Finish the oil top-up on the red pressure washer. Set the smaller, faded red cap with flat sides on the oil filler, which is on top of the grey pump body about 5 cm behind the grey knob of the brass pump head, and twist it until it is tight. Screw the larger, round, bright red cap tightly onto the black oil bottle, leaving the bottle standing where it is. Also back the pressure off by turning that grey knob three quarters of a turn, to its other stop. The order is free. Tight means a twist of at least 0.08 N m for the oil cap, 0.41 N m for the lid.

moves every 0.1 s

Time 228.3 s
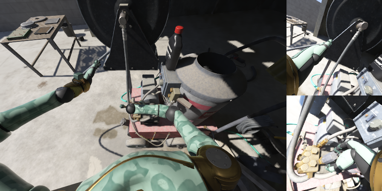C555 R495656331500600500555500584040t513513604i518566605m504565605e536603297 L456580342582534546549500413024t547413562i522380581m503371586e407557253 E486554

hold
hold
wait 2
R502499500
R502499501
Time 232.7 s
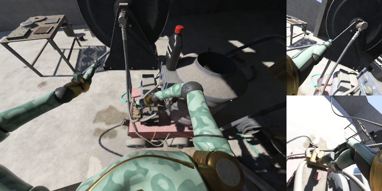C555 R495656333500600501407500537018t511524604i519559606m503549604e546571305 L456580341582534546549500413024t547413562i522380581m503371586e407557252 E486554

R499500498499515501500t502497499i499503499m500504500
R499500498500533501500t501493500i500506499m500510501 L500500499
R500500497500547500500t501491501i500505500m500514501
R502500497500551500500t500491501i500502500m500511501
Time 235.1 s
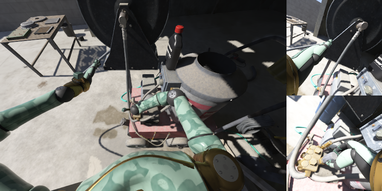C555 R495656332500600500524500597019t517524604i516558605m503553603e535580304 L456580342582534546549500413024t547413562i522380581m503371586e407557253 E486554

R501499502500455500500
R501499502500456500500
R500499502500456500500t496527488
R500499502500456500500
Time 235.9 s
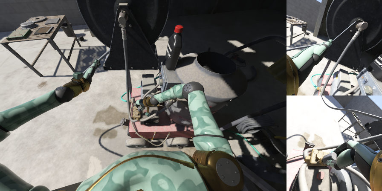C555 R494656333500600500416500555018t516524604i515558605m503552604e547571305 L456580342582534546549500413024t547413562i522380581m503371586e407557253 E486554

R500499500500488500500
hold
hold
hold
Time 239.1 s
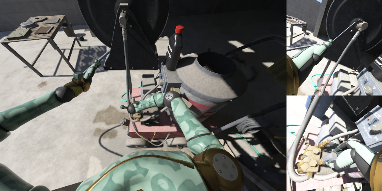C555 R495656332500600500541500591020t517524604i517558605m503555604e532581304 L456580342582534546549500413024t547413562i522380581m503371586e408557253 E486554

R502499501500456500500t497522491i500483494m500497498e530491506 L501500499
R502499502500456500500t497524490i500482494
R501499502500456500500t496523490
R501499502501456500500
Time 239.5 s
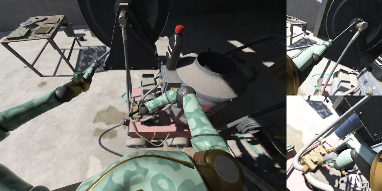C555 R495656332500600500477500597019t517524604i517558605m503554603e544577305 L456580342582534546549500413024t547413562i522380581m503371586e407557252 E486554

R501499502501455500500
R500499502500455500500
R500499502500456500500t495523491 L501500499
R500499502501457500500
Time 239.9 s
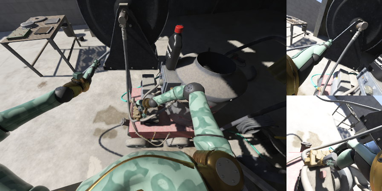C555 R494656333500600499422500563019t517524603i517558605m503555603e548572305 L456580342582534546549500413024t547413562i522380581m503371586e407557253 E486554

R500499502501469500500
R502499502501486500500
R502499503t491522491i500485495m501495499
hold
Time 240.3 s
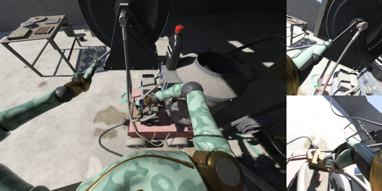C555 R495656333500600500408500539019t519525603i517556605m503556603e547571306 L456580342582534546549500413024t547413562i522380581m503371586e408557253 E486554

R501500499500500500500t489522491
hold
hold
Rt492521491i499488495m501491496
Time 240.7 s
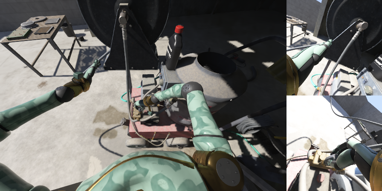C555 R494656332499600499408500538018t515526603i518554604m503558604e547571306 L456580342582534546549500413024t547413562i522380581m503371586e408557253 E486554

hold
Rt496516494i500490497m501492497
R503499506t497506498i500496499m500497499
R503498507502499500500t500499500i500501500m500501500
R503497507t499498500i499502500m500502500
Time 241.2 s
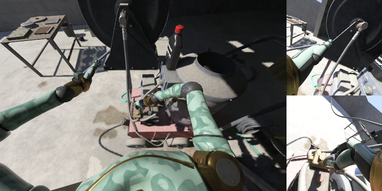C555 R494656332500600499407500537020t517524604i519555604m503558604e546571306 L456580342582534546549500413024t547413562i522380581m503371586e408557253 E486554

R503495506501502500500t498501500i499500500m500501500
R502489502501505500500t498501500i500499500m500502501
R501483500501509500500t498497500i500502500m500505501
R502478498502513501500t498485500i500513500m500513501
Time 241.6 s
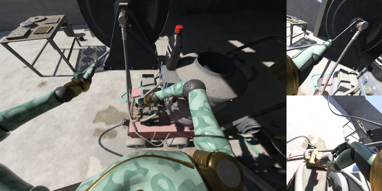C555 R495652333500600501410499544026t515521604i518559605m503561605e547567304 L456580341582534546549500413024t547413562i522380581m503371586e407557252 E486554

R505477496503515503500t498492500i499506500m500503500
R509482496505514506500t499489500i500510500m500508500
R511487496507513508500t499497500i500502500m500501500
R512490496509512509500t500491500i500508500m500509500
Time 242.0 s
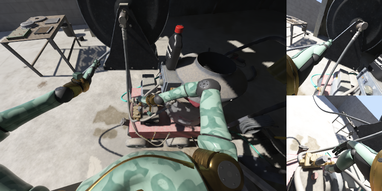C555 R497644332493599509422489562048t513509604i518569605m503570605e559567303 L456580341582534546549500413024t547413562i522380581m503371586e407557252 E486554

R513491496510512509500t500498500i500502500m500502500
R513491496510512509500t500493500i500507500m500507500
R512491496509511509500t500498500i500502500m500502500
R511491495509511509500t500494500i500506500m500506500
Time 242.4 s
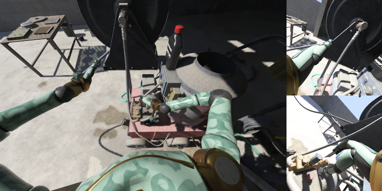C555 R502639331482595525437469571059t513504604i518575605m503576605e572575298 L456580341582534546549500413024t547413562i522380581m503371586e407557252 E486554

R511491495509511508500t500497500i500502500m500502500
R510492496508511508500t500495500i500504500m500504500
R509494497507509507500
R507496497506506505500i500503500
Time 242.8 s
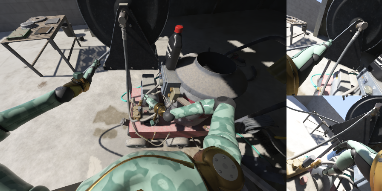C555 R506636331476589540453454575068t513499604i518579605m503580605e577581295 L456580342582534546549500413024t547413562i522380581m503371586e407557253 E486554

R504497497504504503500m500501500
hold
hold
R500500499500500500500
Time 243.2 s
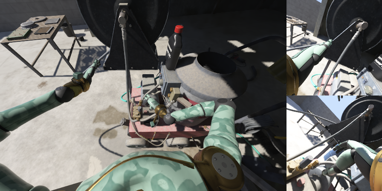C555 R507635330475586544457450575070t513498604i518581605m503580605e578582294 L456580342582534546549500413024t547413562i522380581m503371586e407557253 E486554

hold
hold
hold
hold
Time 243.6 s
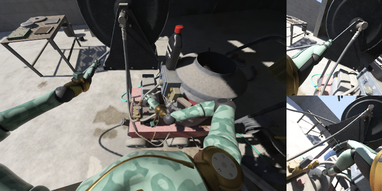C555 R507635330475586544457450575070t513498604i518581605m503580605e578582294 L456580342582534546549500413024t547413562i522380581m503371586e407557253 E486554

R500500499
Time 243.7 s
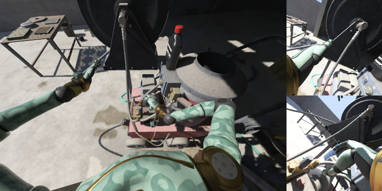C555 R507635330475586544457450575070t513498604i518581605m503580605e578582294 L456580342582534546549500413024t547413562i522380581m503371586e407557253 E486554

hold
hold
hold
R500500499
done
